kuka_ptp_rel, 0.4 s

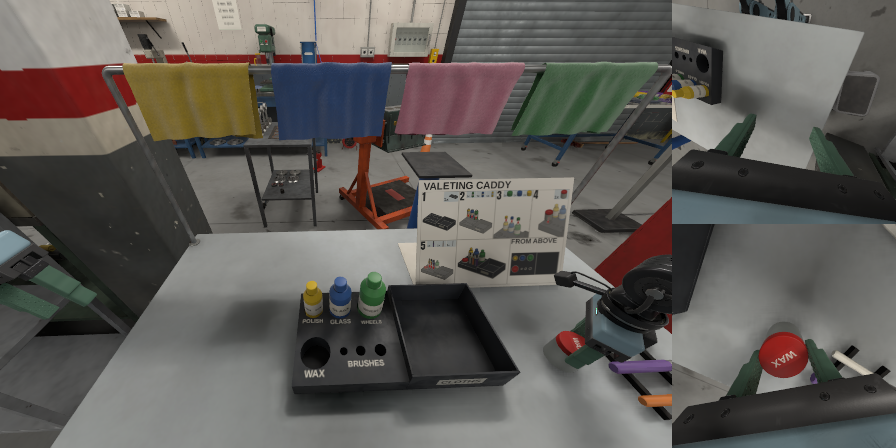R joints 104 90 -93 112 -95 77 -23, 373 -503 857, -1 0 -100, 70 -71 0, 58. L joints 112 83 -74 107 112 -92 26, 417 410 1022, 1 -36 -93, 0 93 -36, 75. Torso joints 416. Base. Camera 195 -5 1336, 79 -4 -62, -5 -100 0

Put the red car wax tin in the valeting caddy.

R: PTP_REL {A1 1.75, A2 0.85, A3 3.11, A4 1.39, A5 1.77, A6 4.54, A7 0.20}
R: GRIP(52.0)
